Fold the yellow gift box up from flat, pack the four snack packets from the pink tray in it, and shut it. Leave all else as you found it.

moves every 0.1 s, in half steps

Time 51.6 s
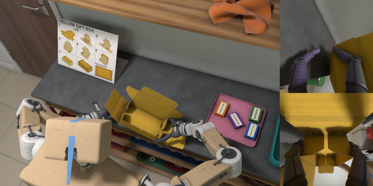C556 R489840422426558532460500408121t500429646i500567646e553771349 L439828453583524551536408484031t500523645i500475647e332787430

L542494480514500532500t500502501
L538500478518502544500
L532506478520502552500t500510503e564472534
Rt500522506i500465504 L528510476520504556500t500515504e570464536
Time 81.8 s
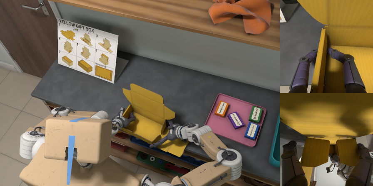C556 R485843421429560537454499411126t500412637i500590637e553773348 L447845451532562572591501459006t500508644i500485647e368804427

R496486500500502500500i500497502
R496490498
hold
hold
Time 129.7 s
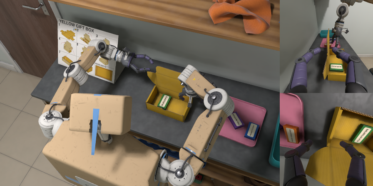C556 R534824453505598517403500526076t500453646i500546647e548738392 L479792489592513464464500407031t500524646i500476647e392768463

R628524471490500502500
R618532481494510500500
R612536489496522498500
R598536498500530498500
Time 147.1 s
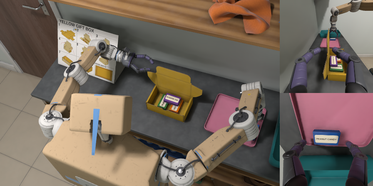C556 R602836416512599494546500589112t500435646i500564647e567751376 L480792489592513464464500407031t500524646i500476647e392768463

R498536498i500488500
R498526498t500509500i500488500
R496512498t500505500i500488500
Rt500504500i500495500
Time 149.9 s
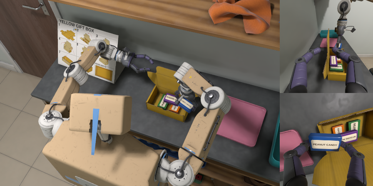C556 R519822449498600507424493565079t500449646i500544647e544736395 L479792489592513464464500407031t500524646i500476647e392768463

R388508531508462488500
R396510526506466486500
R414512522506470486500e406504532
R446508512504482490500
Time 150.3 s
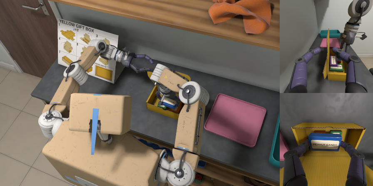C556 R499824455506599511411500545079t500449646i500544647e525737403 L479792490592513464464500407031t500524646i500476647e393768463

hold
R502496498502500500500
hold
hold
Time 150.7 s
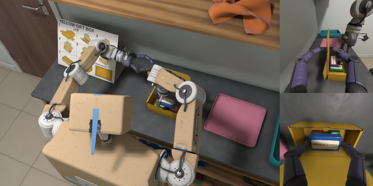C556 R498824455506599512410500544079t500449646i500544647e522736404 L479792489592513464464500407031t500524646i500476647e393768463

R500498496
R500512496
R500536496
R502552496
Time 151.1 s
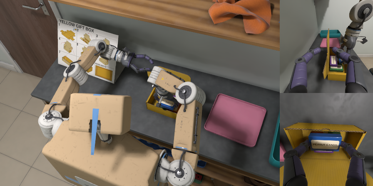C556 R498830455506599512410500544079t500449646i500544647e522739404 L479792489592513464464500407031t500524646i500476647e393768463

R502552498
R502540500
R502528500
R502516500
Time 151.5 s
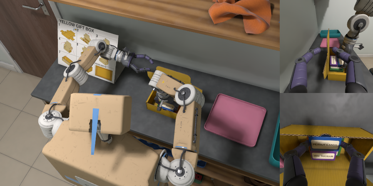C556 R498838456506599512410500544079t500449646i500544647e521745406 L479792490592513464464500407031t500524646i500476647e393768463

hold
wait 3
R502498496
R506498496
hold
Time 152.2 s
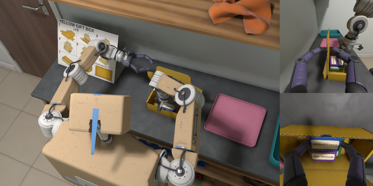C556 R499839456506599512410500544079t500449646i500544647e522746406 L479792490592513464464500407031t500524646i500476647e393768463

hold
hold
R502496496t500509500i500487499
R502492496t500502500i500497500
R502482496t500498500i500502500
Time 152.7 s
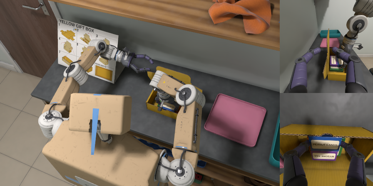C556 R499838456506599512410500544081t500448646i500545647e522746406 L479792490592513464464500407031t500524646i500476647e393768463

R500468496t500496500i500503500
R500446496t500494500i500508500
R500432498t500491500i500513500
R502454496t500497500i500510500
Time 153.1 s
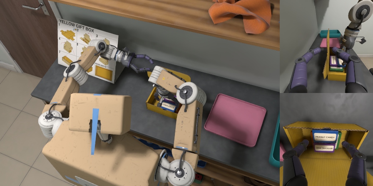C556 R499827456506599513410500544098t500440646i500555647e522740404 L479792489592513464464500407031t500524646i500476647e393768463

R502482496i500505500
Rt500503500
hold
R504492498500502504500t500509500i500495500
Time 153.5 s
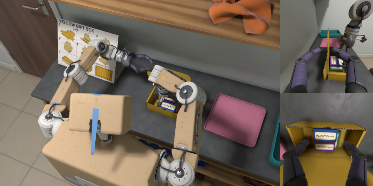C556 R499826456506599512410500544098t500442646i500557647e522738404 L479792490592513464464500407031t500524646i500476647e393768463

R520462498494514528500t500512500i500489500
R540432498490528554500i500489500
R554414498490534568500t500506500i500489500
R556412496492532574500t500504500i500489500e604502448
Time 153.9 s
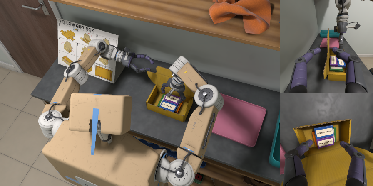C556 R506813456471595509426472561074t500454646i500545647e538737398 L479792490592513464464500407031t500524646i500476647e393768463

R554412496496530576500t500504500i500489500e598514444
R554414494500528576500t500505500i500488500
R556418494502528576500t500507500i500488500
R558426496502528574500t500511500i500488500
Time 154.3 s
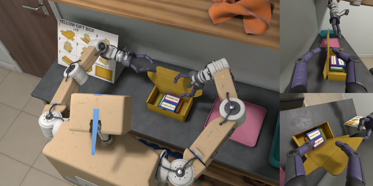C556 R517795456429568519463441572054t500461646i500531647e558742385 L479792489592513464464500407031t500524646i500476647e392768463

R560440500498532572500t500512500i500494500
R560452502490536570500t500512500i500494500
R556474504476538564500t500503499i500493498
R546494506464538558500t500513496i500476492
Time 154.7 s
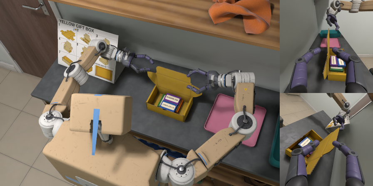C556 R529786458413534535512444582034t500472646i500523646e567754377 L480792489592514464464500407031t500524646i500476647e392768463

R540508508454538556500t500504499i500495498
R536518508448536552500t500514497i500484495
R530524508446532550500t500498502i500511504
R524524508450528546500
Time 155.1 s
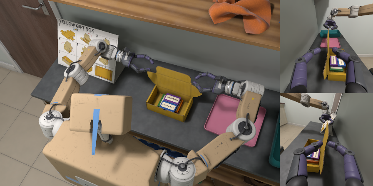C556 R537790460414517548546487588016t500481644i500514644e567765377 L480792489592514464464500407031t500524646i500476647e392768463

R514516504468518530500
hold
hold
hold
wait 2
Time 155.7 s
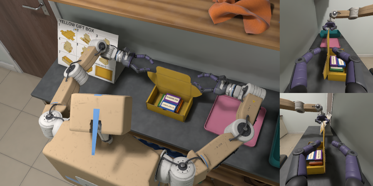C556 R538792461415513551552500586029t500477646i500523647e566768377 L479792489592513464464500407031t500524646i500476647e392768463

R492496494
R490496494
hold
R492496496
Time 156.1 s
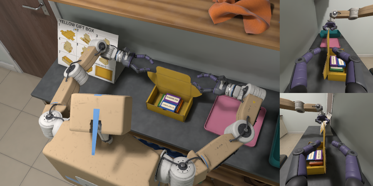C556 R538792461415514551552500586029t500477646i500523647e566769377 L479792489592513464464500407031t500524646i500476647e392768463

hold
hold
R472496506t500504500i500495500e496512502 L520496482t500496500i500505500e502512498
R452496514 L542496472e510520494
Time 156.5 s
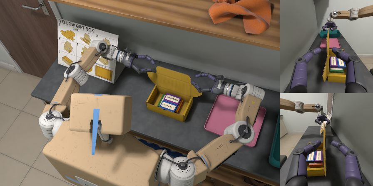C556 R536791462415514551552500586028t500477646i500522647e566770376 L481792489592514464463500407030t500523646i500477647e392769463

R442498518t500504500i500495500 L552496466t500496500i500505500
R448496516t500504500i500495500 L548496470t500496500i500505500
R464496508t500504500i500495500 L528496480t500496500i500505500
R484496500t500504500i500495500 L508498488t500496500i500505500
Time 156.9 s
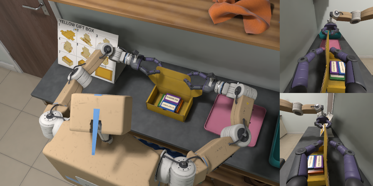C556 R526792466415514551552500586016t500483646i500516647e564776377 L491792484592514464463500407018t500518646i500483647e396773462

Rt500504500i500495500 L498496492500500500500t500496500i500505500
Rt500504500i500495500 Lt500496500i500505500
Rt500504500i500495500 Lt500496500i500506500
Rt500504500i500495500 Lt500496500i500506500
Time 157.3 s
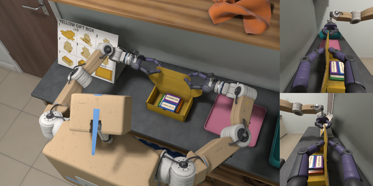C556 R526791466415514551552500586005t500488646i500510647e564776377 L491792484592514464463500407006t500513646i500490647e396773462

Rt500504500i500495500 Lt500496500i500506500
R496496496504500498500t500504500i500495500 L496496494504500498500t500496500i500506499
R494496492522498486500t500504500i500499499 L494498490524504492500t500495500
R490498486542494474500t500503499i500494497 L492498484546506482500t500495498i500508496
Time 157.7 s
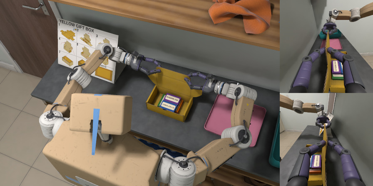C556 R526791465416514552550487585000t500491646i500508647e565777376 L491792483592514464462512408000t500509646i500493647e395774462

R488500482558490464500t500508496i500485492 L490500480564510476500t500490495i500517491
R486502480568488458500t500513493i500476487 L488502478574512470500t500486492i500524486
R486506478578486454500t500514492i500475486 L486508476584514466500
R488512476582486452500i500476487 L484514476588514466500t500485493i500524487
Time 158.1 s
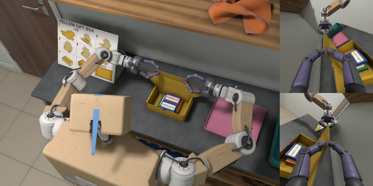C556 R524792461415514551530433568000t500492645i500507646e568779370 L489792479592514463464566434000t500508645i500494646e387779462

R488520476586486448500 L486520476592514464500
R488526478584488448500t500514493 L486528478592514464500
R490530482584486448500 L488532482594514464500
R494532486584486450500 L490532486592512466500
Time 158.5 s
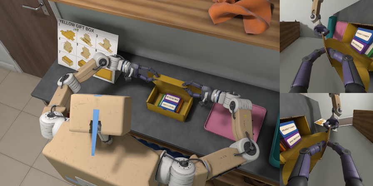C556 R522798457415514551494402517000t500492645i500506646e570781363 L487798475592514463483598494000t500508646i500494646e380783461

R496532492586486448500 L492534492592514464500
R496530496582488450500 L496532496590514466500
R500526500572488456500 L498528502580510470500
R500522502562490462500 L498524504568508474500
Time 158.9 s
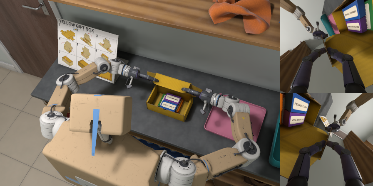C556 R522804457415514551466412467000t500492646i500506646e571781362 L487804474592514464506588548000t500508646i500494646e378783461

R500510502538494476500 L498514502540506484500
R498502498 L498504500516502494500
hold
hold
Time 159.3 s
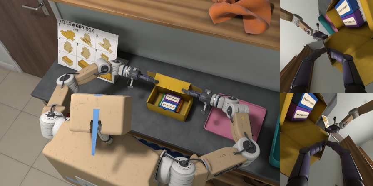C556 R522806457415514551458423452000t500491646i500506646e571781362 L487806475592513464513577562000t500508646i500494646e378783461

hold
hold
R500496500
Ri500478488
hold
R500496498
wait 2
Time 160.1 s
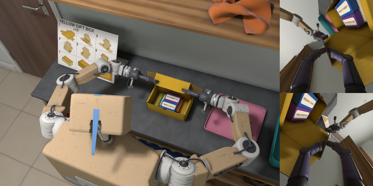C556 R522806458415514551458423452000t500491646i500506646e571781363 L487806475592514464513577562000t500508646i500494646e378783461

R512492486t500508496i500489495 L480496502t500492496i500512494
R526490476t500501500i500499500 L462494506t500501500i500501500
R548492466t500498500i500502500 L442494518t500502500i500498500
R564496460502500498500t500496500i500504500 L428496528502500500500t500505500i500497499
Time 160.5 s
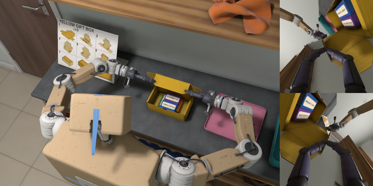C556 R525805455415514551458423452001t500490646i500507647e573780359 L482805476592514464513577562001t500509646i500491648e373783461

R576502460508502496500t500490499i500511499 L420500538508500498500t500510500i500491498
R578504466516504490500t500486500i500516500 L424502542516500492500t500514500i500485499
R560508484536506480500 L452506540536496482500
R542510504554510468500 L480508540558494474500
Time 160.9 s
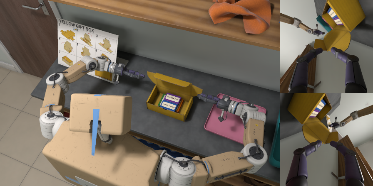C556 R541806448417514555453430447022t500479646i500518646e575777354 L467806484593513466515571569022t500520646i500482646e365780460

R526512516564514464500 L500512538570492470500
R518510520568514462500i500502500 L508512536570490468500
R516510522566514464500 L510512534568490468500
R514510522562514466500 L508508530564492470500
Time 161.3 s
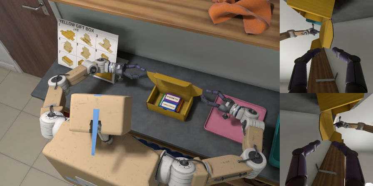C556 R548809452426505567433481428032t500475646i500524646e574782351 L468809494597505478521520596031t500524646i500476646e368784459

R510506512538510478500 L504506518540494480500
R502500502514504492500 L502500504516496492500
R498496498
L498496498
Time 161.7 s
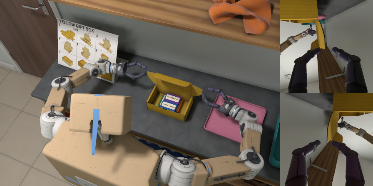C556 R549810454429500571429501429032t500475646i500524646e573785351 L469810497598500480520499598031t500524646i500476646e370786459

R496496500t500505500i500496500 L500496498t500495500i500504500
R484498506500502500500 L508496490
R472496512t500505500i500496500 L518496482498498500500
R462496516t500505500i500496500 L528498476t500495500i500504500
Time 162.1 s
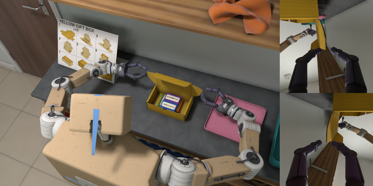C556 R547810456430500571429501430024t500480646i500521646e573786351 L471810495598500481519500598024t500520646i500479646e370787459

R458498520t500505500i500496500 L534496472i500504500
R462498518t500505500i500496500 L532496474t500496500
R470498512t500505500i500496500 L524498482t500495500i500504500
R482496506t500505500i500496500 L512498490i500504500
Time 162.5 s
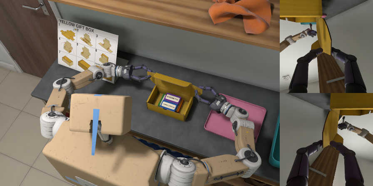C556 R540810460430500571429500430014t500486646i500516646e572787354 L478810491598500482518500598015t500515646i500483646e371788458

Rt500505500i500496500 Lt500496500
Rt500505500i500496500 Lt500495500i500504500
Rt500505500i500495500 Lt500495500i500504500
Rt500505500 Lt500495500i500504500
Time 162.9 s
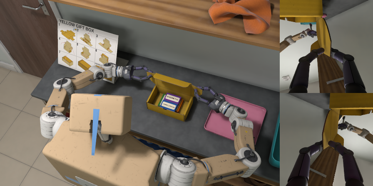C556 R539810460430500571429500430004t500492646i500512646e571787354 L478810490598500482518501598005t500509646i500488646e372788458

Ri500495500 Lt500495500i500504500
Rt500503498i500496498 Lt500501500i500504500
R496498496500506500500t500507496i500489495 L498498496500496500500t500497498i500504498
R492498494500530500500t500512493i500483491e508508458 L500498490502472500500t500492496i500511495
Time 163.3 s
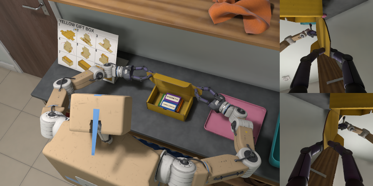C556 R539810460431500572428500431000t500493646i500510646e572787353 L478810490598500483517501598002t500509646i500490647e371789458

R488498492500556500500t500513493i500482491 L498498484502446500500t500486493i500516491
R484496486502568500500 L492496478500436500500t500486493i500516492e434544458
R482496484502570500500 L494496478500436498500i500515493e462544460
R482496484500564502500 L496496476500436498500
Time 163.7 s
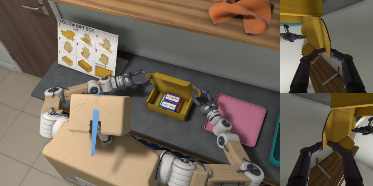C556 R537810459462500592408501462000t500494646i500509645e572792340 L478810488598501518482500598000t500507646i500491645e358797450

R480498484500552502500 L498496472500438498500
R478498484502542500500 L498496468500444498500i500516493
R474498486502534500500 L502498466500452498500
R470498488500530500500 L508500466500460498500
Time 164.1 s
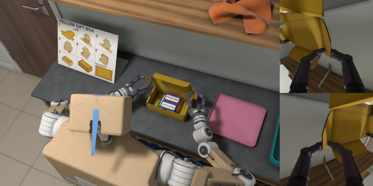C556 R534810456498500600400501498000t500494646i500509645e565803339 L477810483581500558442500581000t500507646i500492645e364811440

R468498492500524500500 L512500466500468500500
R464500494502522500500 L518500464500472500500
R462502496502520500500 L522502464500474500500
R464504498500514500500 L522502468500480500500
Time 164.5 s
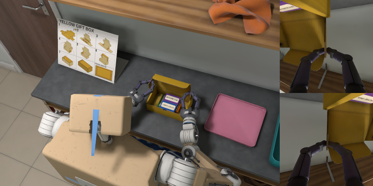C556 R528811454515500599401500515000t500495645i500509645e553814343 L480811477568500573427500568000t500506645i500492646e378821429

R468504502500510500500 L522502474500486500500
R478502502 L514500484
L508500492
Lt500490496i500518491
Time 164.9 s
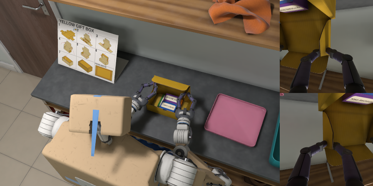C556 R525811454520500598402500520000t500495644i500510646e546819345 L482812474563501578422500563000t500505644i500491646e386824424

R494498502
Rt500510496i500482491 L502498496
R488502494 L496502488
R482506482 L490510478
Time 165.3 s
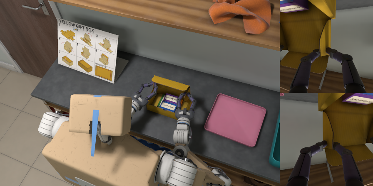C556 R524812454520500598402500520000t500495645i500510646e546819345 L482812474563501578422500563000t500506645i500491646e385824423

R478514468 L482516464
R476518458e490508474 L478520456e482510478
R478522456500500500500e492508472 L478524456500500500500
R480528464498500500500 L482530464498500502500
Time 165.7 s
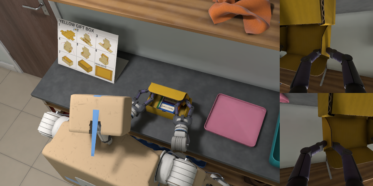C556 R521816446520501598402500520000t500495645i500509646e544821339 L478816466563501578422500563000t500506645i500491646e382826418

R484532470492498500500 L484534470494502504500
R488532476488494502500 L486534476492504508500
R494530482486494502500 L488532482488506510500
R496528486484494502500 L492530488486506512500
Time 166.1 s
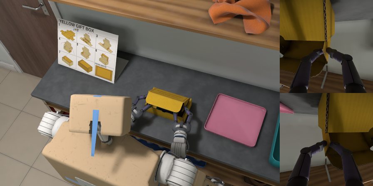C556 R519823441518508598402500518000t500495645i500509646e545821334 L475824462564508576423500564000t500506645i500491646e378827416

R498524492482494502500 L492526494486506512500
R500520496484494502500 L494520498488506510500
R500510498490496502500 L496512500492504506500
R500504500
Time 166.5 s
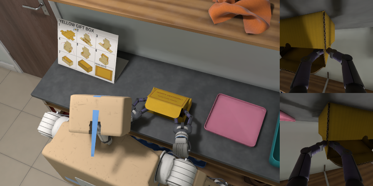C556 R519828440514519597401500514000t500495645i500509646e548819333 L473828461566519573426500567000t500506645i500491646e375827417

hold
hold
R498496500t500509496i500484492 Lt500491496i500515492
R498496498t500504498i500493497 L498496498t500496498i500507497
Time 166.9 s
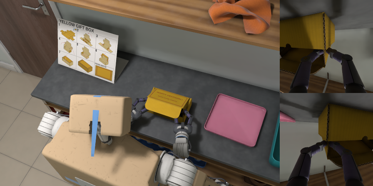C556 R519828440514519597401500514000t500495645i500509646e548818333 L473829461566519573426501567000t500506645i500491646e375827417

Rt500499500i500501500 Lt500501500i500499500
R496496494t500497500i500503500 L496496494t500503500i500497500
R494494480t500496500i500505500 L486494486t500505500i500496500
R494492466t500484500i500514500 L478492476t500516500i500486500
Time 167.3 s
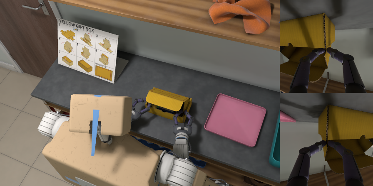C556 R519828438514519597401500514004t500491645i500512646e548819332 L472828460566519573426500567004t500509645i500488647e374827416

R494488458t500472500i500525500 L472488468t500527500i500476500
R494486460504496496500t500476500i500520500 L470488470506502500500t500534500i500466500
R498470478518478478500t500486500 L474486494526516502500t500537500i500462500e444478536
R500454496532456460500 L478482516546532502500t500539500i500460500
